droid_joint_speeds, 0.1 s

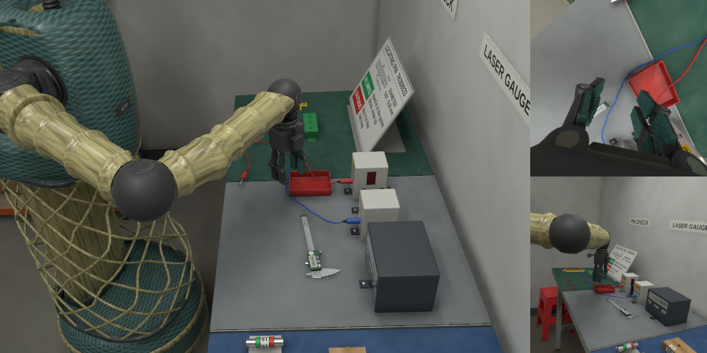R joints 90 24 85 108 88 85 -70, 649 76 113, 2 0 -100, 44 90 1, 56. Torso joints 619. Camera 1096 -981 994, -35 71 -62, 91 40 -5

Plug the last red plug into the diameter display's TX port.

[0.01, -0.14, -0.01, 0.40, -0.01, 0.00, 1.84, 0.47, -0.026]
